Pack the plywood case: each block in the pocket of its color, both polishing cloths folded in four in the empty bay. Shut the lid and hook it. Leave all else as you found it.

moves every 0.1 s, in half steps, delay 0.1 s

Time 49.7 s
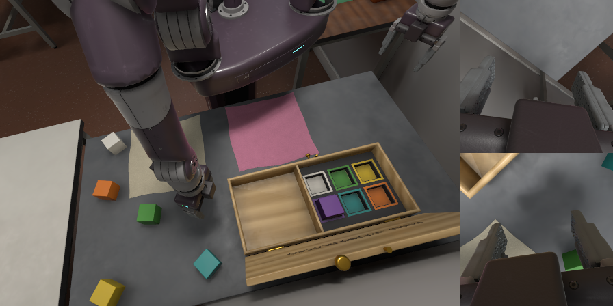C562 R462649292501600500472500404079e464525313 L611629385500600500433500574094e583510399

R391500524499518502500
R394500531501518503500
R396500538501518503500
R399500547501516503500
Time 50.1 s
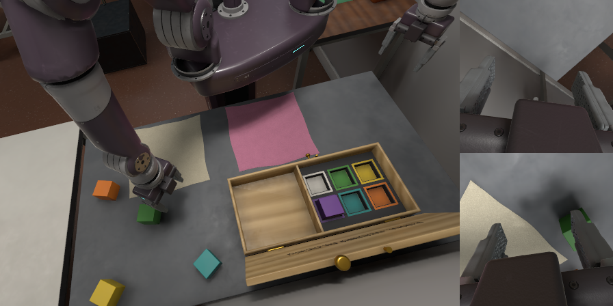C562 R439650298501600500459500409079e447526318 L611629385500600500433500574094e583510399

R402500554501516503500
R406500562501516503500
R410500567501518503500
R414500572502518501500
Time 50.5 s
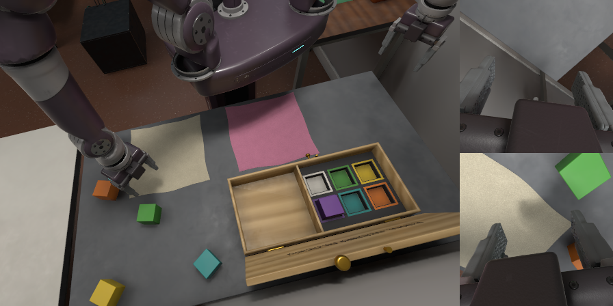C562 R418650311501600499448500415079e432526327 L611629385500600500433500574094e583510399

R416500576502516501500
R420500576502516501500
R424500579502516504500
R424498579502516504500
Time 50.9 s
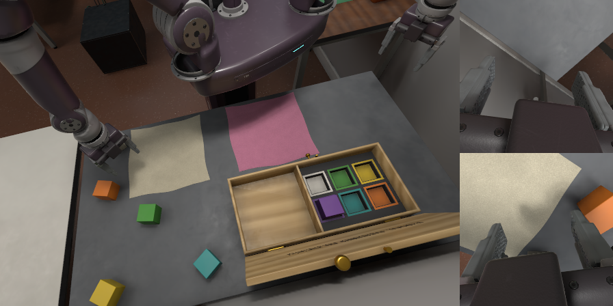C562 R401650328501600499438500422079e421527340 L611629385500600500433500574094e583510399

R424498579502518501500
R424500579502516501500
R427500574502514501500
R443500561502512501500
